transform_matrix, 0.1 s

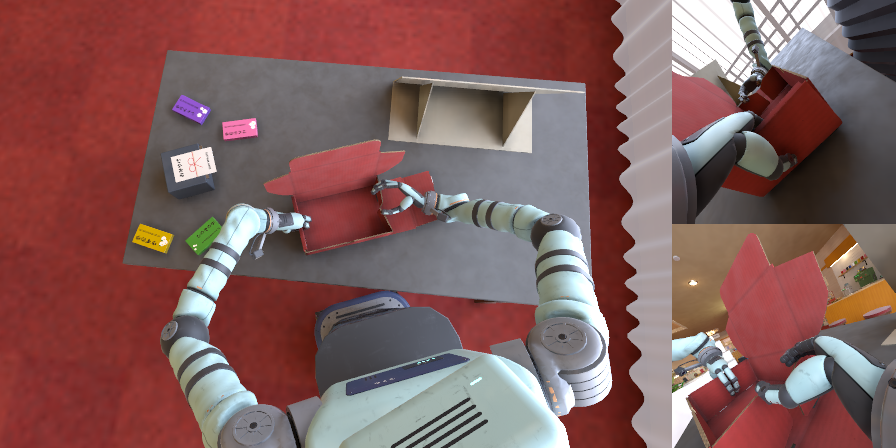R 439 -107 849, -14 97 -18, 96 18 21, 46, tips 27 18 103, 18 75 105, 8 77 105. L 443 122 812, 0 -12 -99, 1 99 -12, 3, tips 13 -34 102, 17 -49 105, 4 -50 105. Base. Camera 199 66 1886, 21 -4 -98, -27 -96 -2
right matrix: -0.240 0.961 -0.137 0.439 0.147 0.176 0.973 -0.107 0.960 0.214 -0.184 0.849; gripper: 0.046; thumb: 0.027 0.018 0.103; index: 0.018 0.075 0.105; middle: 0.008 0.077 0.105
left matrix: -1.000 0.014 0.001 0.443 0.013 0.993 -0.119 0.122 -0.003 -0.119 -0.993 0.812; gripper: 0.003; thumb: 0.013 -0.034 0.102; index: 0.017 -0.049 0.105; middle: 0.004 -0.050 0.105
base: 0.000 0.000 0.000

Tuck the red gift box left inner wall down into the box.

right matrix: -0.228 0.963 -0.143 0.437 0.155 0.181 0.971 -0.107 0.961 0.199 -0.190 0.840; gripper: 0.059; thumb: 0.013 0.004 0.104; middle: 0.004 0.075 0.105
left matrix: -1.000 0.012 0.000 0.444 0.012 0.993 -0.118 0.122 -0.002 -0.118 -0.993 0.812; gripper: 0.000; thumb: 0.017 -0.062 0.085; index: 0.017 -0.027 0.093; middle: 0.004 -0.036 0.098
